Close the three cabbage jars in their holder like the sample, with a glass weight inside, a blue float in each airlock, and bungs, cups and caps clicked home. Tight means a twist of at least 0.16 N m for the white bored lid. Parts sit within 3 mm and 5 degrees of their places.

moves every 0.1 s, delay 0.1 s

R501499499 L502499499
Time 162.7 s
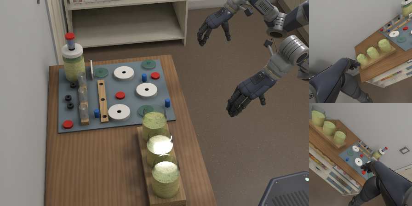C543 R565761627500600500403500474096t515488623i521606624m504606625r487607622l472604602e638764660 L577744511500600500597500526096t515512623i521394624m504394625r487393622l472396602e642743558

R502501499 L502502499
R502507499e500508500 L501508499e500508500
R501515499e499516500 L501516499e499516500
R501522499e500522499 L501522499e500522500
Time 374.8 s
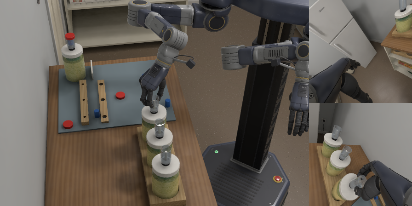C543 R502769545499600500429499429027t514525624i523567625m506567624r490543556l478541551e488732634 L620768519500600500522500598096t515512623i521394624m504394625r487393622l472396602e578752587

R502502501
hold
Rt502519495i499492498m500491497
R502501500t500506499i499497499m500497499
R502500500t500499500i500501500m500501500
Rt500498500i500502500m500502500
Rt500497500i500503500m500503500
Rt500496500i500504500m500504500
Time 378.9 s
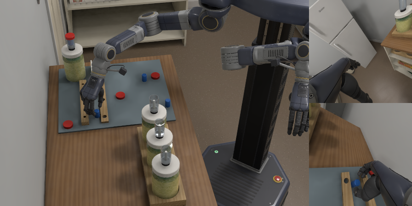C543 R443812580500600500450500413034t515523624i523572625m506572625r490540566l479539559e499765667 L620768519500600500522500598096t515512623i521394624m504394625r487393622l472396602e578752587

Rt500499501i500499501m500499501r500500501
R502500501t500506499i500498500m500497500r500500499
R501499501t500497501i500500501m500500501r500500501
Rm500501500
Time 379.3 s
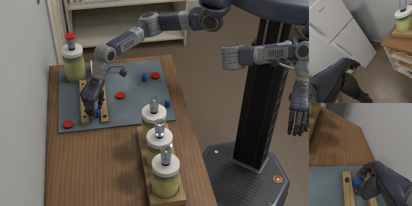C543 R443813580500600501450500413028t515527624i524570625m506569625r490540565l478539559e500766667 L620768519500600500522500598096t515512623i521394624m504394625r487393622l472396602e578752587

Ri500501500
hold
Rt500505500i500494500m500496500
R501500500t500506500i500495500m500495500
R501501500t500506500i500494500m500495500
Rt500505500i500494500m500495500
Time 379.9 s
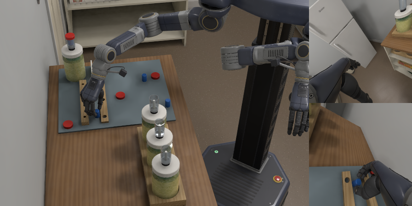C543 R443813580500600500450500413025t515527625i524567626m506568625r490540566l478539559e500766667 L620768519500600500522500598096t515512623i521394624m504394625r487393622l472396602e578752587

Rt500505500i500494500m500495500
Rt500505500i500494500m500495500
Rt500500499i500499499m500495500
Rt500503499i499497499m500499500
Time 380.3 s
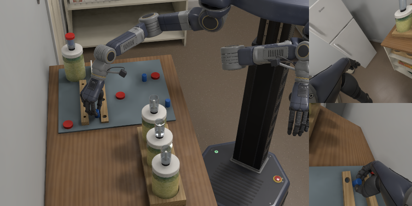C543 R443814580500600500450500413016t515531625i524562626m506562625r490540566l478539559e500766666 L620768519500600500522500598096t515512623i521394624m504394625r487393622l472396602e578752587

Rt501509498i499495499m500498499r500500499
R503493498t501514497i499493499m500497498r500500497l500500497
R505487495t501511497i499494498l501500497
R509480489r500500497e494489497
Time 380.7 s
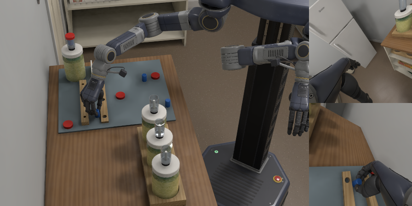C543 R443813580500600500450500413014t515532625i524561626m507561626r490540565l478540559e500766666 L620768519500600500522500598096t515512623i521394624m504394625r487393622l472396602e578752587

R514474482r500500497l501501498e492485495
R520470474l500500498e490484490
R524468469r500500497l500500498e489483485
R526469466r500500497l500500498e488483480
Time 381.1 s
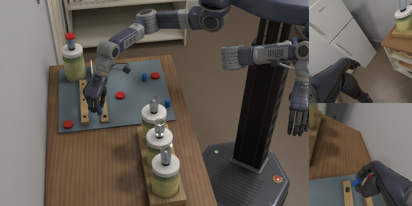C543 R449802572500600500450500413014t515532624i524561626m507561625r490540561l479540555e496760664 L620768519500600500522500598096t515512623i521394624m504394625r487393622l472396602e578752587

R527470465e488483476
R527470464r500501498l500501498e489482474
R527471463e490481471
R528473463e492483469
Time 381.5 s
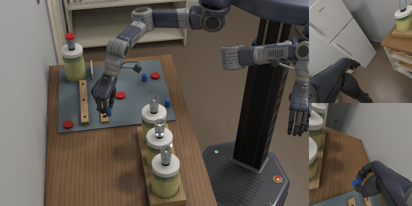C543 R460789557500600500450500413014t515532624i524561626m507561625r490540559l479540553e491752654 L620768519500600500522500598096t515512623i521394624m504394625r487393622l472396602e578752587

R528473463r500501499l500501499e494483467
R528473463e495480464
R529474462e498482462
R529475462499500500500r499501499e501484459
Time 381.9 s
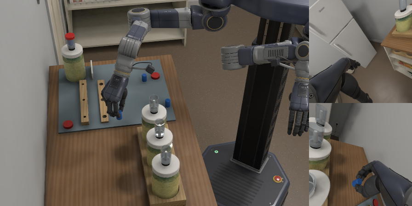C543 R472778540500600500450500413014t515532624i524561626m507561625r490541557l478542551e488744639 L620768519500600500522500598096t515512623i521394624m504394625r487393622l472396602e578752587

R529475462e503482460
R529477462e507483458
R529476461e510483458
R529477461e514481456
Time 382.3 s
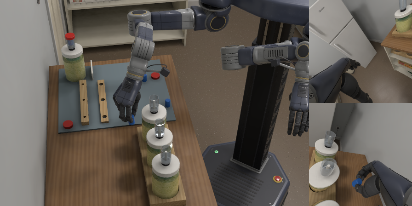C543 R484767523500600500450500413014t515532624i524561626m507561625r490542557l478542551e490736622 L620768519500600500522500598096t515512623i521394624m504394625r487393622l472396602e578752587

R530478461
R530480462
R530480461
R530483461e528485459
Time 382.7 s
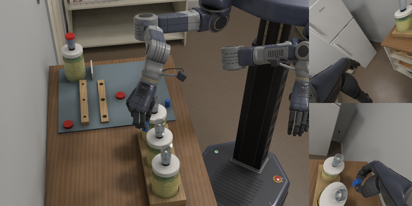C543 R496758505500600500450500413014t515532624i524561626m507561625r490542556l478542551e497729603 L620768519500600500522500598096t515512623i521394624m504394625r487393622l472396602e578752587

R529486462
R526490467m499495498
R521497474t501511497i499493498r500501499
R513502484t501512497
